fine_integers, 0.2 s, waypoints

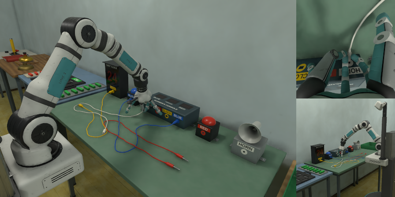R 670 101 37, 24 9 -97, 80 55 25, 8, tips 0 -6 146, 102 -33 138, 15 18 147, -5 5 147, -103 -33 138. Base. Camera -67 -647 582, 65 64 -41, 70 -71 2
67029,10114,3740,13830,26140,2913,847,0,-611,14588,10197,-3273,13800,1456,1800,14656,-537,515,14655,-10275,-3327,13788,0,0,0

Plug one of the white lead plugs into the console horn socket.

67173,10124,4056,13769,26044,3037,378,0,-411,14485,10192,-3262,13808,1198,1663,14555,-303,416,14545,-10625,-3434,13483,5,7,-1
